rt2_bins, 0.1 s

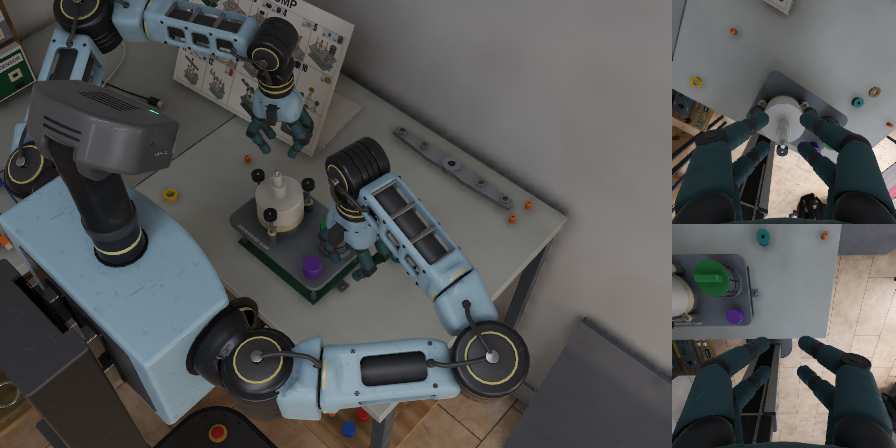R 343 -147 260, 0 0 -100, -1 -100 0, 29, tips 18 -22 131, 19 23 131, -19 23 131, -19 -23 131. L 443 122 254, 0 0 -100, 52 -85 0, 31, tips 18 24 131, 19 -23 131, -19 -23 131, -19 24 131. Base. Camera -145 -567 1230, 43 41 -81, 68 -73 0

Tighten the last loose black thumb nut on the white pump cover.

0 128 128 128 128 128 128 188 128 128 128 128 128 128 128 128 128 128 128 128 129 126 128 129 129 156 184 128 128 128 128 128 128 128 128 128 128 128 128 128 128 128
